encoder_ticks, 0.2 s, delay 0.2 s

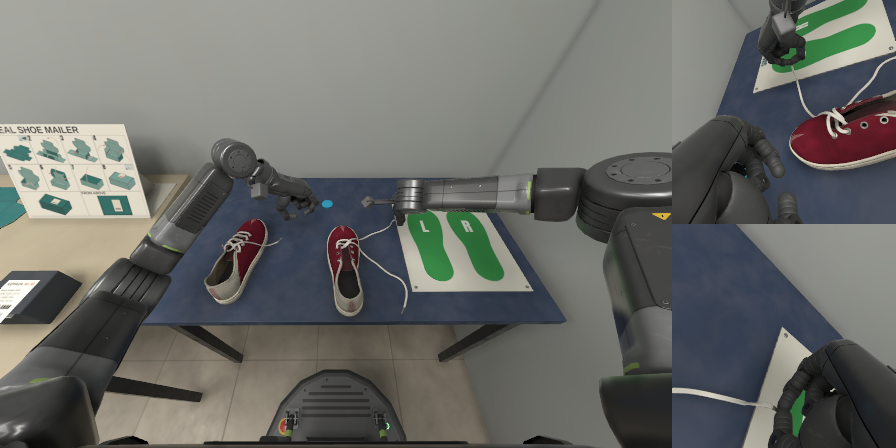R joints 97 33 -120 92 48 -61 82, 579 -202 69, -1 -18 -98, 99 -10 1, 0, tips 17 39 107, 19 51 109, 7 45 65, -10 42 57, -21 41 52. L joints 55 28 -38 93 71 -84 -17, 509 95 160, -8 -4 -100, -46 89 0, 6, tips 18 -32 107, 18 -62 108, 6 -44 74, -10 -40 66, -21 -39 59. Torso joints 275. Base. Head 0 46. Camera 101 0 602, 66 0 -76, 0 -100 0
3155,2419,682,3090,2598,1359,2982,0,17,39,107,19,51,109,7,45,65,-10,42,57,-21,41,52,2676,2366,1610,3103,2856,1089,1853,6,18,-32,107,18,-62,108,6,-44,74,-10,-40,66,-21,-39,59,275,0,0,2048,2048,2569

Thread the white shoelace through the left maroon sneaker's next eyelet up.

3119,2400,711,3098,2609,1222,3173,0,18,44,104,20,46,105,6,45,65,-10,43,58,-21,41,53,2676,2366,1610,3103,2856,1089,1853,6,18,-32,107,18,-62,108,6,-44,74,-10,-40,65,-21,-39,59,275,0,0,2048,2048,2569
